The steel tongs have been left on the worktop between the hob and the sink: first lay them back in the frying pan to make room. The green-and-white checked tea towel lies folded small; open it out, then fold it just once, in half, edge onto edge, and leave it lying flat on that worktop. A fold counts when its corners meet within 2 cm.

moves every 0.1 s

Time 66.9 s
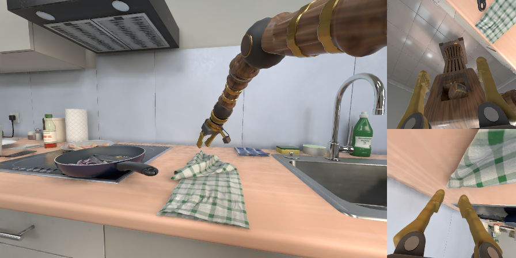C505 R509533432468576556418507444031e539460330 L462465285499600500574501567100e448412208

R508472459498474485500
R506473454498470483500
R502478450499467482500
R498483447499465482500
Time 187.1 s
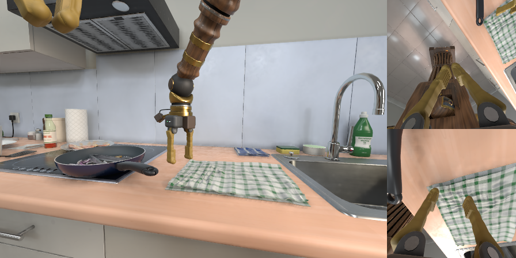C505 R488532364499600499568501574054e526432309 L465477288502599513558488581003e419442224

hold
R505495497501500500526 L502499499500500500540
R509489495501501500500 L502499499500500500540
R516479491501502500500 L502499498500500500540
R524471487501503500500 L501499498500500500540
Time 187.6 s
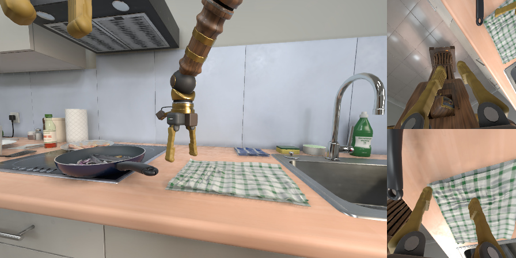C505 R491529363499600500568501573080e528429307 L465477288502599513558488581035e419442224

R533466481501505499500 L501499498500500500540
R542465474500506499500 L501499498500500500524
R550469467500507499500
R555474462500507500500
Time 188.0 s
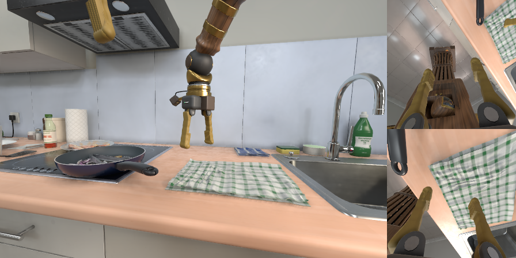C505 R501519357500600501572500569080e537417298 L465477288502599513558488581079e419442224

R559478459500508500500
R560479457499508499500
R561480456499508499500
R561481455499508499500e502485461
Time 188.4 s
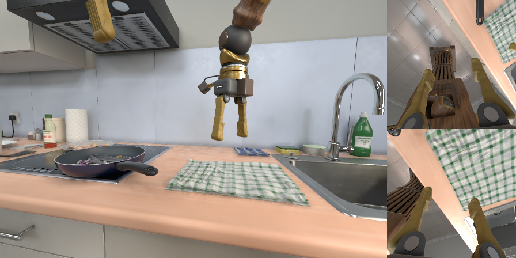C505 R523511342499600501579500561080e552408283 L465477288502599513558488581079e419442224

R561482455499508499500e466489453
R560481456499508499500e442495454
R553477462501507500500e443501461
R546477468503506501500e456504472
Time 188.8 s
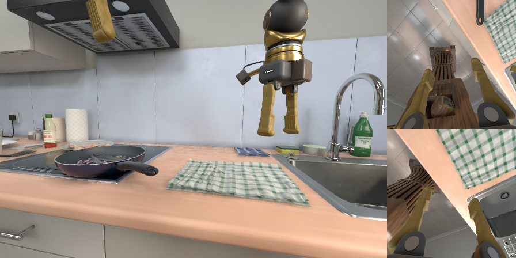C505 R544506327501600498584500554080e542404265 L465477288502599513557488581079e419442224

R536481475502504501500e469505485 L503499499
R525486483502503501500e479505495
R514491491501502500500
hold
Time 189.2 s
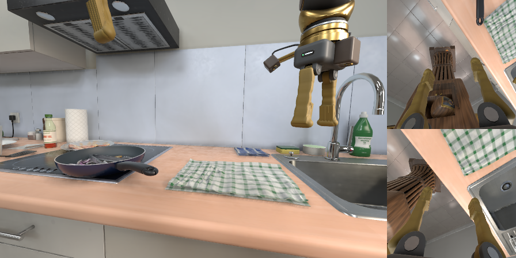C505 R554502320500600500587500550080e535405257 L465477289502599513557488581079e419442224

hold
R502497499
hold
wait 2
R502497500
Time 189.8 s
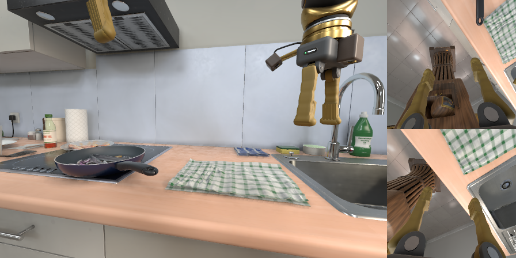C505 R554501320500600500587500549080e535405257 L465477288502599513558488581079e419442224

R502496500
hold
hold
R502498499
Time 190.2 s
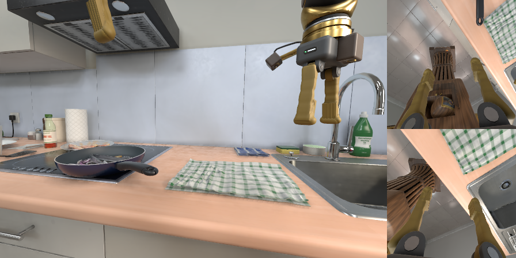C505 R554501320501600500587500549080e535405257 L465477288502599513558488581079e419442224

hold
hold
hold
hold
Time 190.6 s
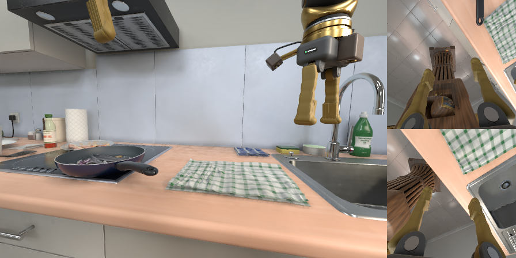C505 R555501320501600500587500549080e535405257 L465477288502599513558488581079e419442224

hold
hold
hold
hold
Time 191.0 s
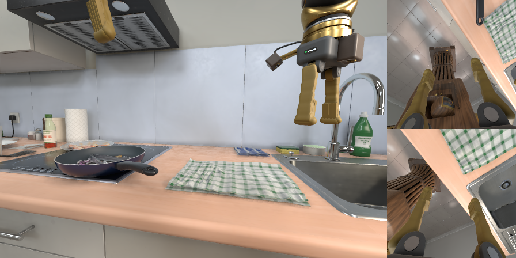C505 R555501320501600500587500549080e535405257 L465477288502599513558488581079e419442224

done
